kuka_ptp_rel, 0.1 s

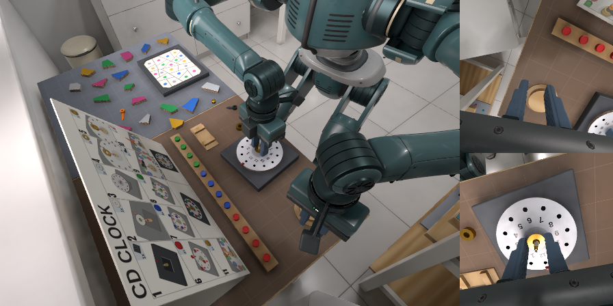R joints 98 1 -101 86 -81 80 -86, 411 73 811, 0 -1 -100, 18 98 -1, 25. L joints 94 51 -90 89 -88 93 -141, 510 289 857, 1 0 -100, 1 -100 0, 25. Torso joints 255. Base. Camera 719 321 1332, -38 -45 -81, -71 70 -6

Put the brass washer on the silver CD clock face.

R: PTP_REL {A1 -0.14, A2 -0.03, A3 -0.12, A4 -0.02, A5 -0.13, A6 -0.13, A7 0.01}
R: GRIP(19.6)
